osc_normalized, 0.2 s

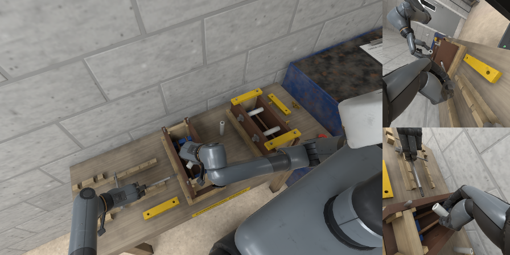R 459 43 158, 14 -17 -98, 89 44 5, 16, tips 18 28 124, 25 60 125, 6 61 124, -14 43 57. L 493 292 97, 41 -32 -85, 31 93 -20, 16, tips 17 -27 123, 25 -60 125, 6 -60 124, -14 -43 56. Base. Camera 99 185 931, 52 -23 -82, -53 -84 -10

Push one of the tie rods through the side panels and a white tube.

[-0.012, 0.029, -0.047, 0.000, 0.000, 0.000, 0.98, 0.000, 0.000, 0.000, 0.000, 0.000, 0.000, 0.000, 0.000, 0.000, 0.000, 0.000, 0.000, 0.000, 0.000, 0.000, 0.000, 0.000, 0.000, 0.96, 0.000, 0.000, 0.000, 0.000, 0.000, 0.000, 0.000, 0.000, 0.000, 0.000, 0.000, 0.000, 0.000, 0.000, 0.000]
